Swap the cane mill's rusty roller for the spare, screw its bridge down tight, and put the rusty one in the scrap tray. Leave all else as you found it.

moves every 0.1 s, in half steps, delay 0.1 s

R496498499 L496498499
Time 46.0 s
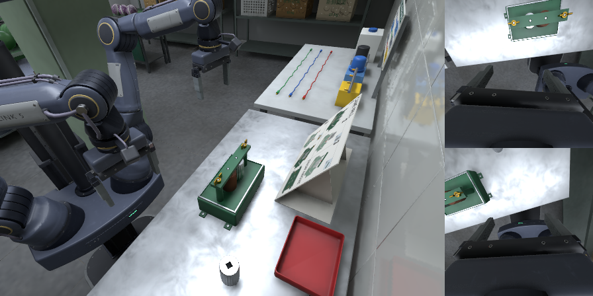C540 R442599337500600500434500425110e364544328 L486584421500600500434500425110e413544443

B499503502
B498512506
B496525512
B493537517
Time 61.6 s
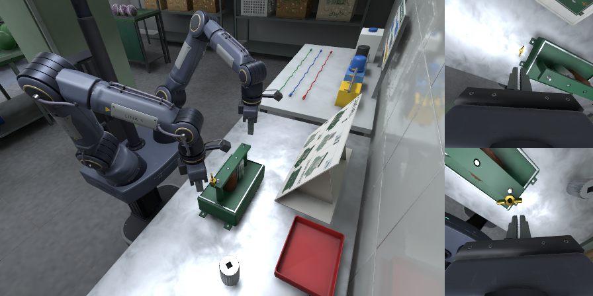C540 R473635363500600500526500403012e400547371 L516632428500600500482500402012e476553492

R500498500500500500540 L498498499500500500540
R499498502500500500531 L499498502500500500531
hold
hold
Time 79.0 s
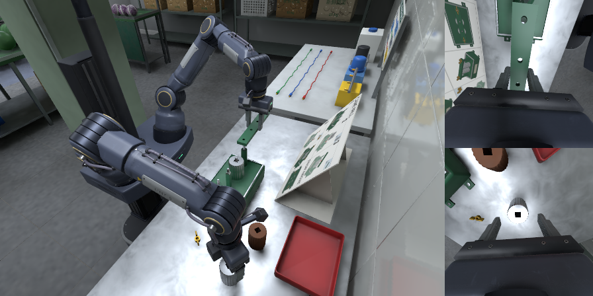C540 R494651315500600500552500414080e426573350 L520628429500600500413500549036e484560499

R497556503
R498548501
R498532501
R498516501
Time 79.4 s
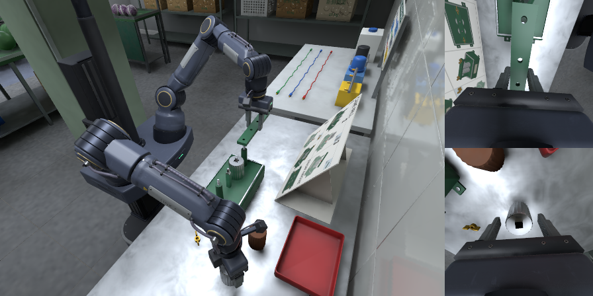C540 R494662316500600500549500413080e428576349 L520628429500600500413500549036e484560499

hold
hold
R499498502500500500463
hold
hold
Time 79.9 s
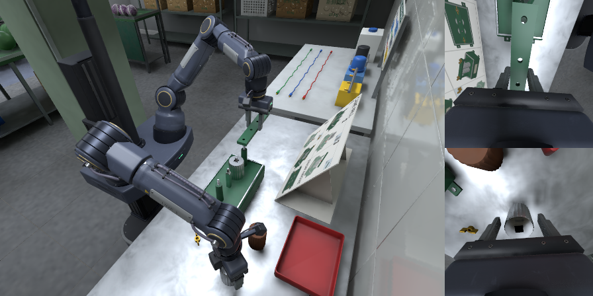C540 R494665316500600500549500413080e428577348 L520628429500600500413500549036e484560499

hold
hold
hold
hold
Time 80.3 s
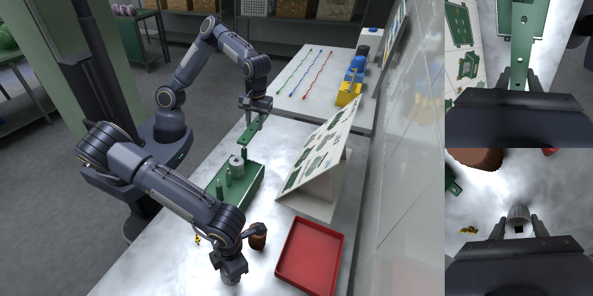C540 R494665316500600500549500413053e429577348 L520628429500600500413500549036e484560499

hold
R498472501500498500500
R500446508500494500500
R510414525498488499500
R516396550498484499500
R521402568499482498500
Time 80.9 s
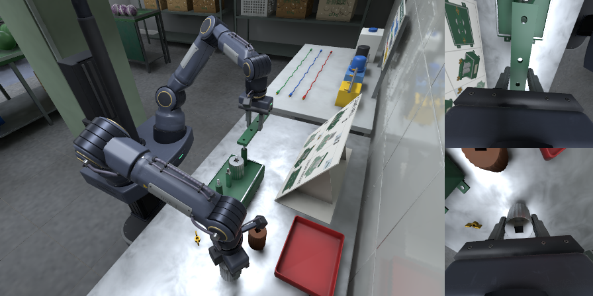C540 R495657318499600500552500415053e427574350 L520628429500600500413500549036e484560499

R525416579501482498500
R526430588500482500500
R525434592500482500500
R519436594500482500500
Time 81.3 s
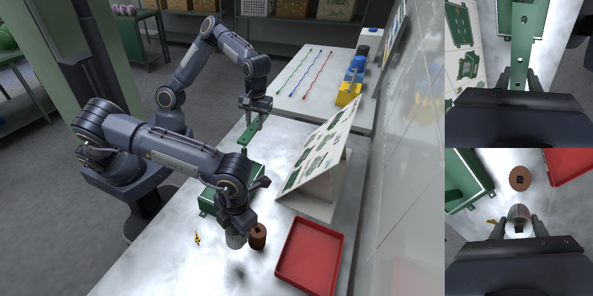C540 R500641333500600500563500422053e426566358 L520628429500600500413500549036e484560499

R509438591500484500500
R498438593500484500500 L498494501
R491436595501482498500
R483436595500482500500
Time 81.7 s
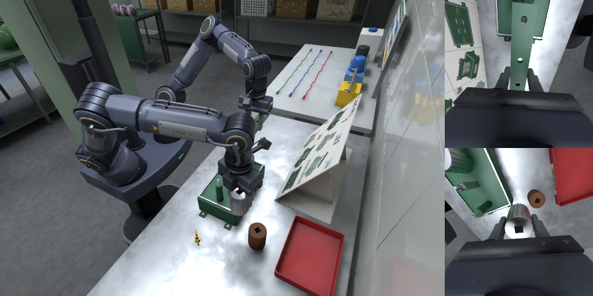C540 R503629352500600500572500430053e425561365 L520628429500600500413500549036e484560499

R477438593500482500500
R472446590500482500500
R471458587500482500500
R472484573500484500500
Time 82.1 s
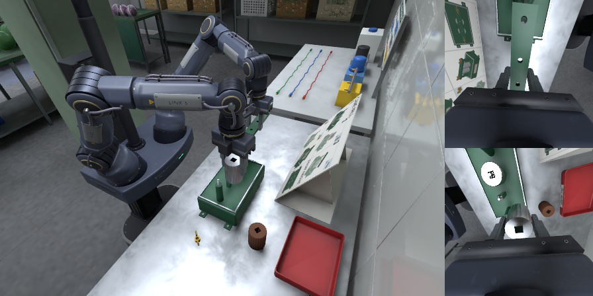C540 R499619371500600500580500440053e420554371 L520628429500600500413500549036e484560499

R479508555500484500500
R488524530500488500500
R494522513500492500500
R495512503
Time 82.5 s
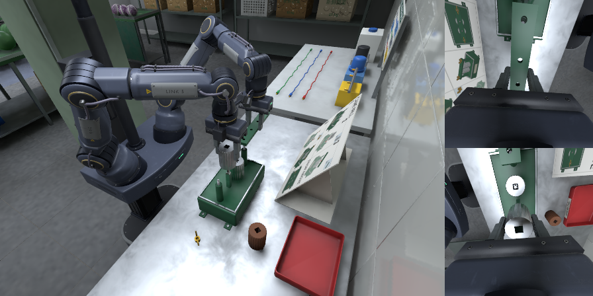C540 R495620383500600499586500450053e417552374 L520628430500600500413500549036e484560499

R496498501
hold
hold
R498498499
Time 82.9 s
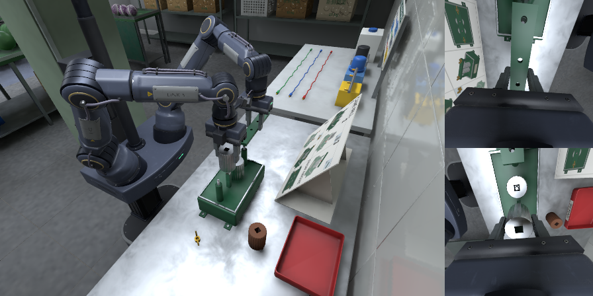C540 R494623384500600500587500451053e417552374 L520628429500600500413500549036e484560499

R498506499
R498512499
R498516501
R498518501
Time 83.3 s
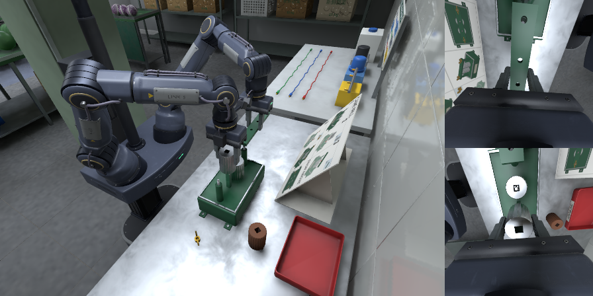C540 R495625384500600500587500451053e418552373 L520628429500600500413500549036e484560499

R496522501
R496528499
R496536499
R498544499
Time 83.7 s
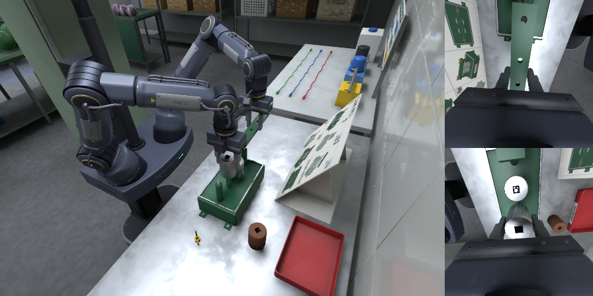C540 R495631384500600500587500451053e419553373 L520628430500600500413500549036e484560499

R498546499
R496542501
R496534501
R498522499
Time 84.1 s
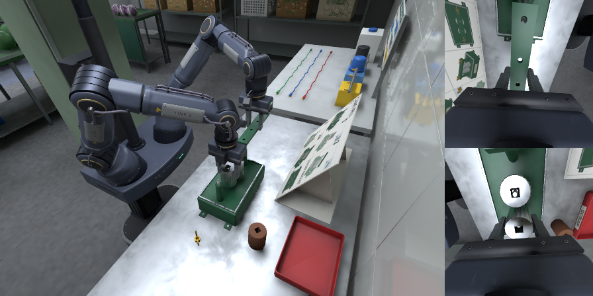C540 R495643384500600500587500451053e422555372 L520628430500600500413500549036e484560499

R498514499
R498504499
hold
hold
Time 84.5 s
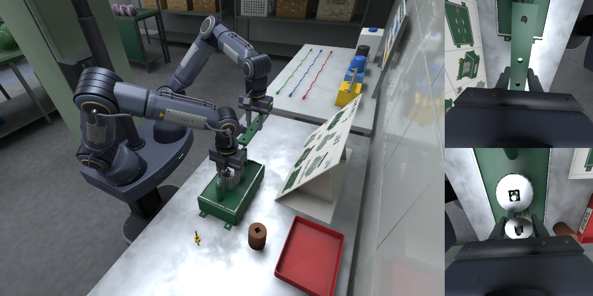C540 R495647384500600500587500451053e424556372 L520628430500600500413500549036e484560499

R496500501500500500523
hold
hold
hold
hold
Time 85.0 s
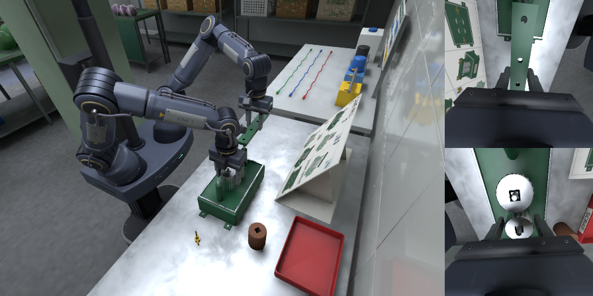C540 R494647384500600500587500451072e424556372 L520628430500600500413500549036e484560499

R498500499
R498486499
R498460499
R498432499501504498500
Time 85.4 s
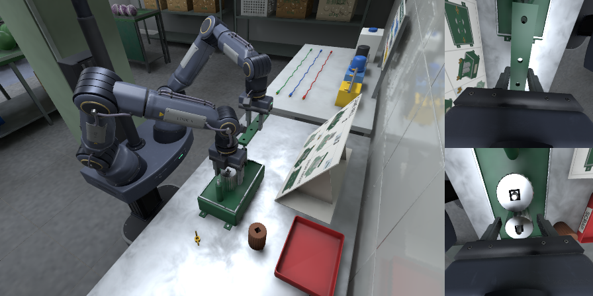C540 R494646384500600500587500451076e424556372 L520628430500600500413500549036e484560499

R497412497500510500500
R495408488500518500500 L489492487
R493414471500524500500 L477490463
R491444450500526500500 L462488434
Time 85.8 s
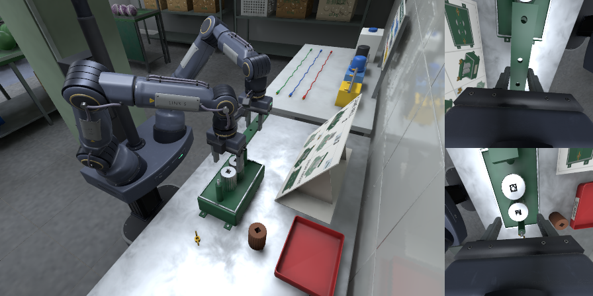C540 R494628382500600500582499443076e418553373 L519628428500600500412500548036e484560498

R488478427500526500500 L449486410
R482514412500526500500 L442486400
R471536405500528500500 L438486397498500499500
R457544412500528500488 L443488404
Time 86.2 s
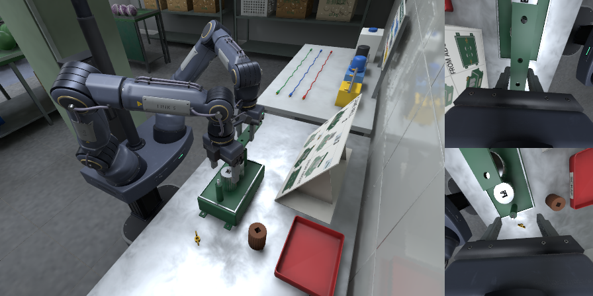C540 R492626367500600500570500429076e415552370 L509626409500600501413500548036e486561486

R442546421500526500500 L448490414
R433550433500526500500 L458500431
R427554441500528500500 L470514449
R429564454500528500500 L481522470e508520469
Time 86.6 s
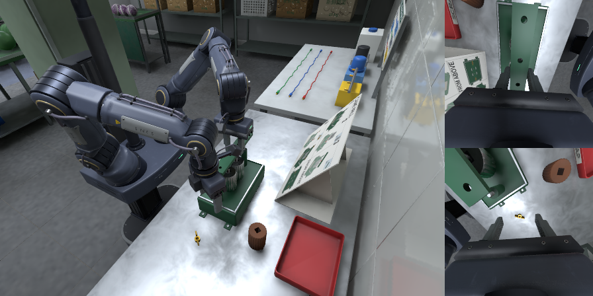C540 R480636350500600500555500416064e408552365 L499626393500600500412500548036e485564471

R443578466500526500500 L491520487e510516486
R460584479500526500500 L496512499
R474582489500526500500
R487566494498522499500
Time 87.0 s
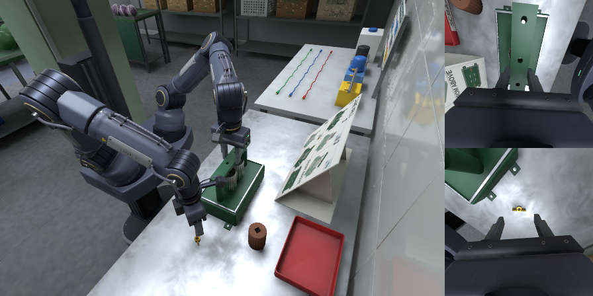C540 R469653344500600501538501407064e404552362 L498631389500600500412500548036e487566467

R494548498498516499500
R498528501500508500500
R498512501500504500500
hold
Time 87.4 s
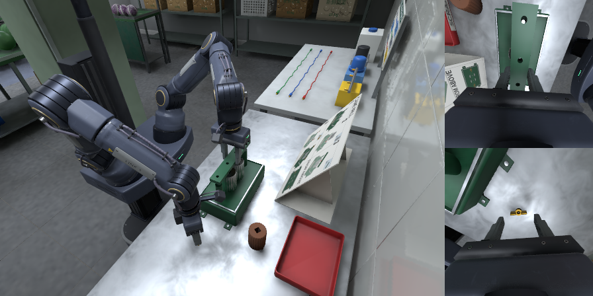C540 R468662343500600500528500404064e409555360 L498631390500600500412500548036e487566467

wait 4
R499498502
hold
hold
R499496502 L499498502
L499500502
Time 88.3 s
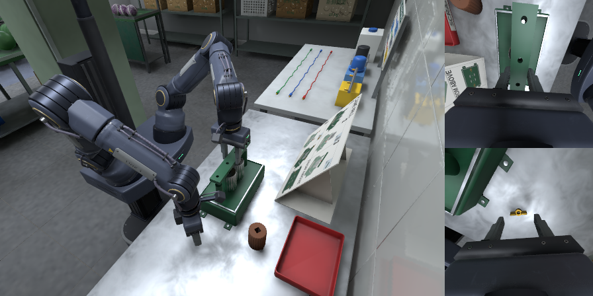C540 R468662343500600500528500404064e409555360 L498631390500600500412500548036e487566467

R499498502 L499504502
L499504502
L499508502
L499510504
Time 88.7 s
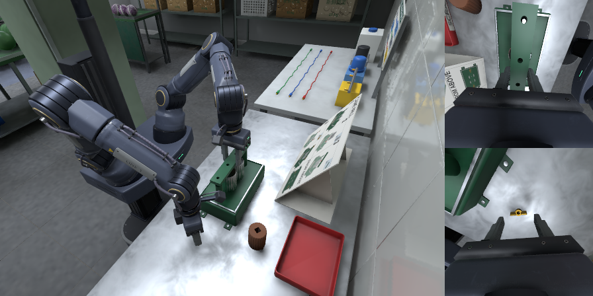C540 R469662343500600500528500404064e409555360 L498632389500600500412500548036e487567467

L497512503
L498512501
L498510501
L499508502
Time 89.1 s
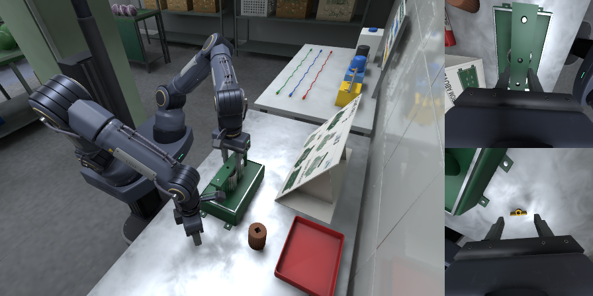C540 R469662343500600500528500404064e409555360 L498636390500600500412500548036e488568467

L499502502
hold
hold
L499494502
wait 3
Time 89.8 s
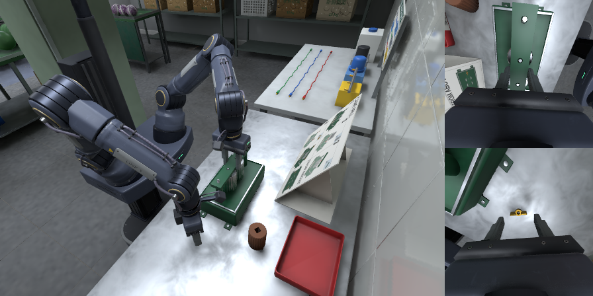C540 R469662343500600500528500404064e409555360 L498637390500600500412500548036e488568467

L498498501500500500524
hold
hold
hold
L499500504500500500506
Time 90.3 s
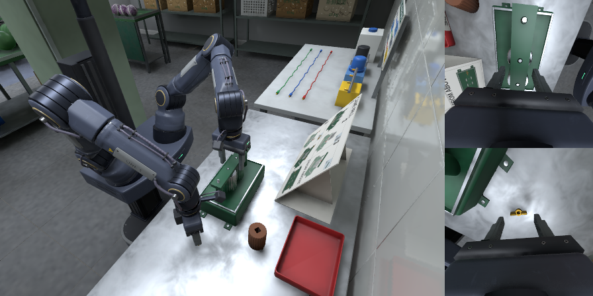C540 R469662343500600500528500404064e409555360 L498637389500600500412500548060e488568467

L501484504
L503458505
L521436516
L544426530
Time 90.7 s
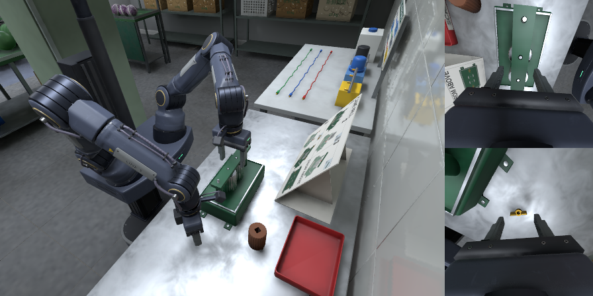C540 R469662343500600500528500404064e409555360 L499632390500600500413500548065e487567467

L563428544
L567432551
L564434563
L551432572
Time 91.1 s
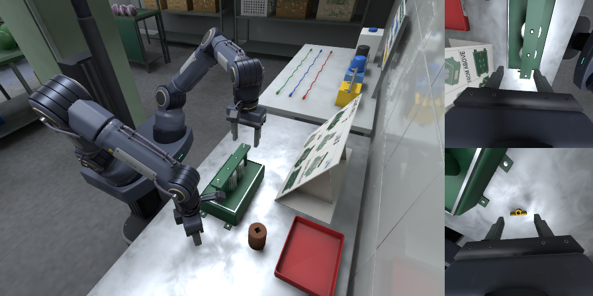C540 R469662343500600500528500404064e409555360 L511617399500600499412500548065e487564473

L533436577
L516448573
L507476568
L501510558e494492552
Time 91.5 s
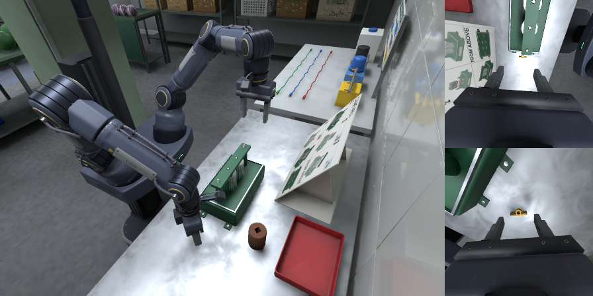C540 R469662343500600500528500404064e409555360 L518605414500600499413500548065e484560483

L500550546
L501582535
L499604527
L497608518
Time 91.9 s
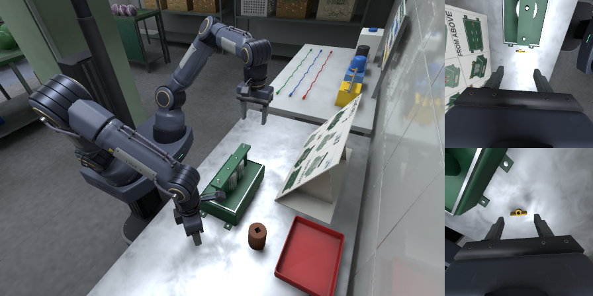C540 R469662343500600500528500404064e409555360 L518618423500600500413500548065e483559493

L497608512
L497608510
L498604508
L499602504e533534494
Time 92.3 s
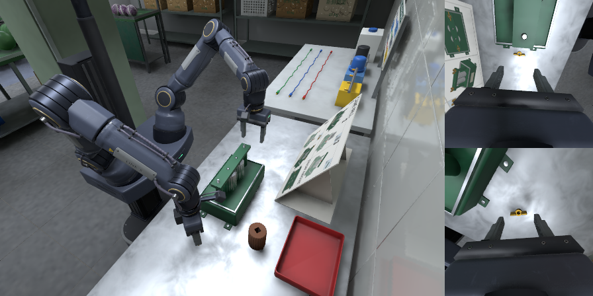C540 R469662343500600500528500404064e409555360 L518641425500600500413500548065e487562495

L499590504e533534492
L499576502
L499552502
L498536501
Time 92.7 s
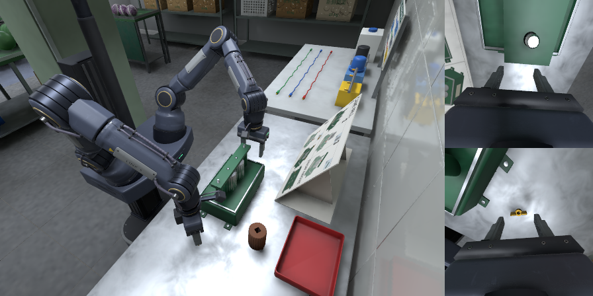C540 R469662343500600500528500404064e409555360 L518659426500600500413500548065e493568494

L498518501
hold
hold
hold
R498516501500498500496 L498516499500498500495
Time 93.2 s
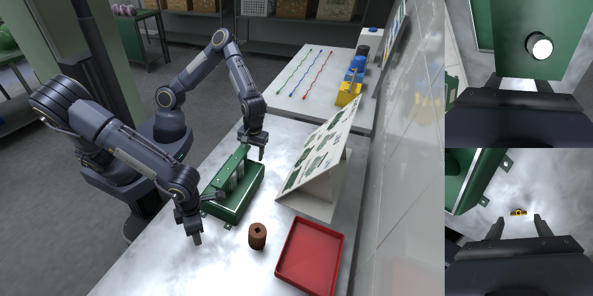C540 R469662343500600500528500404064e409555360 L518662426500600500412500548065e494570493

R498534501 L498536499
R498544501 L498544501500498500500
R498542501 L498540501
R498532501 L499530502
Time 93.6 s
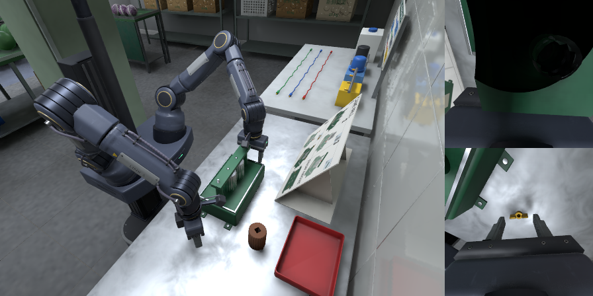C540 R468668343500600500529500404060e412557359 L518668426500600500412500547060e496572491

R500522500 L499522502
R500510500 L498510499
L498502499
hold
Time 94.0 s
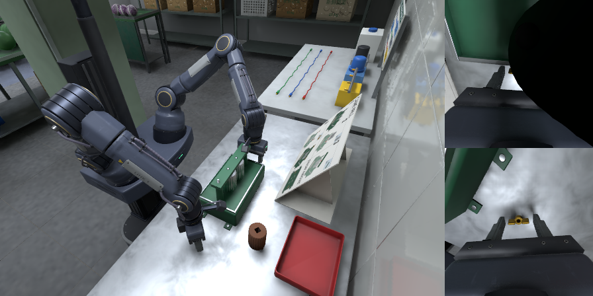C540 R469673343500600500529500404060e415559358 L518673426500600500412500547060e498574490

R498498501500500500473 L499498502500500500474
hold
R499498502
hold
hold
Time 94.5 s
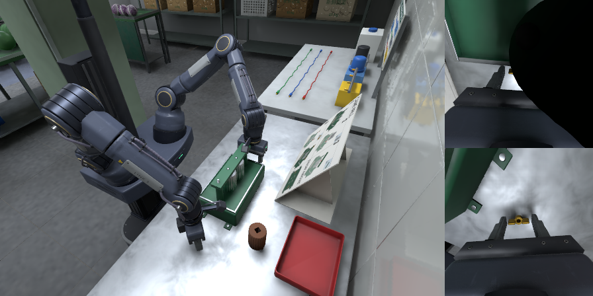C540 R468673343500600500529500404046e415559358 L518673426500600500412500547059e498574490

hold
hold
hold
R498486501500504500500 L495474503501490498500
R498472501500508500500 L486448505501480498500
